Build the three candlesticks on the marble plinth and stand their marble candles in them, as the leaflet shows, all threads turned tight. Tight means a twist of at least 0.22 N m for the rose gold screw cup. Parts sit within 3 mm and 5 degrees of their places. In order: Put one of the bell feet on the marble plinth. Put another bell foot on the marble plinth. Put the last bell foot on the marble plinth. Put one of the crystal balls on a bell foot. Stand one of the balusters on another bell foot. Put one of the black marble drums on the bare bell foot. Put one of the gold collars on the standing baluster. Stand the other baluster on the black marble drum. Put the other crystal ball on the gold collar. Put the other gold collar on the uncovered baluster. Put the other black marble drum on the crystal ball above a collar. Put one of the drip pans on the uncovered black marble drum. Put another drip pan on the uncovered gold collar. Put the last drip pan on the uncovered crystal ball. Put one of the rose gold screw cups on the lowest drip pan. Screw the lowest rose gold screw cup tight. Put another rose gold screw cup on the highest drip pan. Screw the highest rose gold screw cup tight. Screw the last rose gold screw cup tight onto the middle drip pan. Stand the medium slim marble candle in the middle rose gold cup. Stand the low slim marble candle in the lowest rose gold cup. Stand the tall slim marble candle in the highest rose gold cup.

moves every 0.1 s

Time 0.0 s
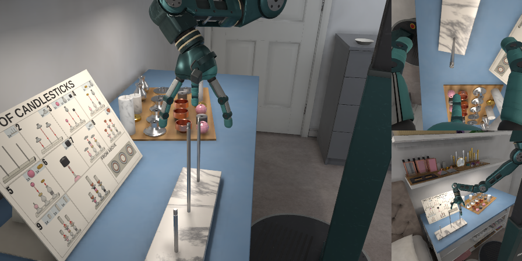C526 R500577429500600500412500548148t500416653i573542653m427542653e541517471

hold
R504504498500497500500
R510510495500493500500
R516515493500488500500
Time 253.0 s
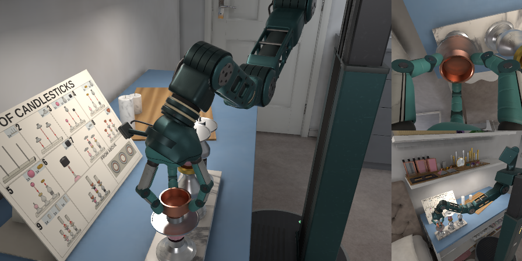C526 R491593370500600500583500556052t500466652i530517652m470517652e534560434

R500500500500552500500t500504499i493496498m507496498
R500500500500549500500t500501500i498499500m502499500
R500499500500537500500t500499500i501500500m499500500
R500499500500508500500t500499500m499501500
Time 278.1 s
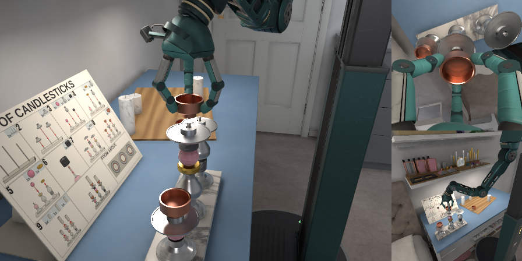C526 R496558399500600500585500552051t500467652i530517652m470517652e544524461

Ri483494494m516495495
Ri483494494m516495495
Ri483494495m516495495
R500502500i483494495m516495495
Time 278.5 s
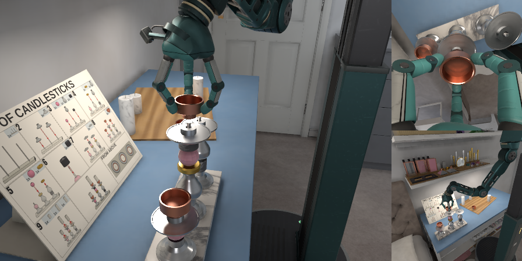C526 R496558399500600500585500552051t500467652i530517652m470517652e544524461

R500504500i483494494m516495495
R500505501i483494494m516495495
R500505501i483494494m516495495
R500506501i483494494m516495495
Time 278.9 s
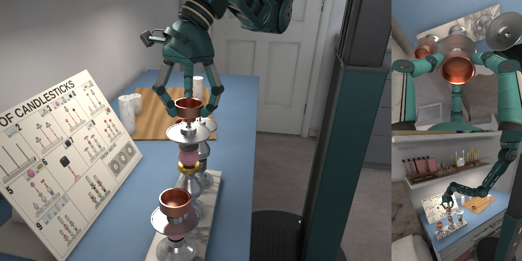C526 R496561400500600500585501552051t500467652i530517652m470517652e545524462

R500506500i483494494m516495495
R500505500i483494494m516495495
R500505500i483494494m516495495
Ri483494494m517495495
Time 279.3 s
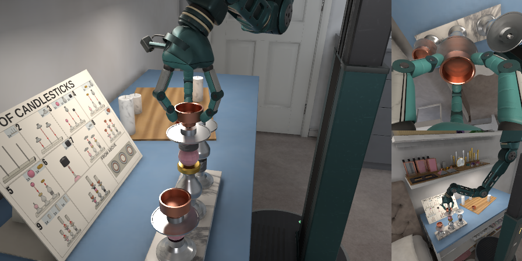C526 R496563399500600500585501552051t500467652i530517652m470517652e545525463

Ri483495495m517495495
Ri483494495m517495495
Rt500512497i483494495m517495495
R500501500500502499500t500509498i487496497m513496497
R500501500500511499500t500503499i495498499m504499499
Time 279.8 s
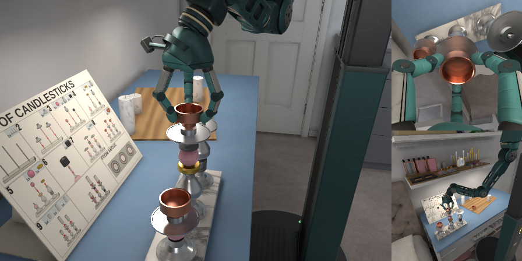C526 R496563399500600499587500550052t500467652i530518652m470517652e545525462

R500501500501522500500t500501500i499500500m501500500
R500501500501537500500t500501500
R500501500500550500500
R500501500500556500500
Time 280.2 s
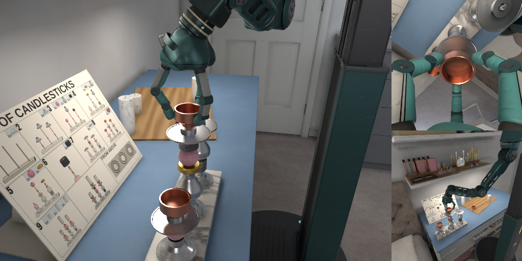C526 R496563400500600500600500494054t500466653i531518652m469518652e545521457

R500500500500557500500t500498500i501501500m499501500
R500500499500556500500t500497499i503502500m497502500
R500500499500547500500t500497499
R500499500500511500500t500498499m498501500
